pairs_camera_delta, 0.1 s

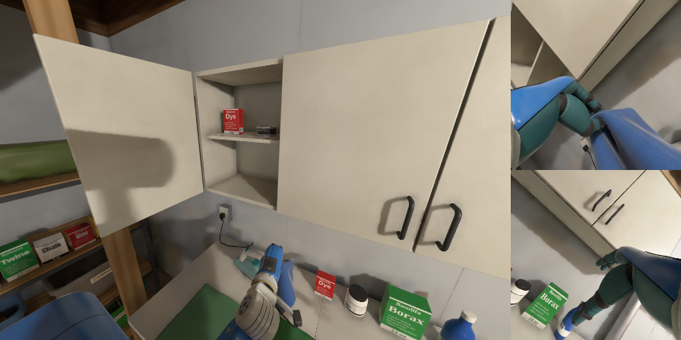R 411 420 313, 37 38 85, 29 -92 28, 96, tips 15 -12 123, 21 106 124, 4 106 125. L 73 292 570, 19 40 90, -16 92 -37, 3, tips 10 -29 123, 21 -46 124, 4 -49 126. Base. Head 31 18. Camera 1698, 0 -95 -30

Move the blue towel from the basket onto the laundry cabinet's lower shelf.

R: thumb thumb_x=+0 thumb_y=+0 thumb_z=+0 index index_x=+0 index_y=+0 index_z=+0 middle middle_x=+0 middle_y=+0 middle_z=+0 | L: position x=-7 y=-8 z=+1 grip=-3 thumb thumb_x=+8 thumb_y=-31 thumb_z=-12 index index_x=-4 index_y=+19 index_z=-11 middle middle_x=+1 middle_y=+12 middle_z=-8 | base forward=+0 left=+0 turn_left=+0.0
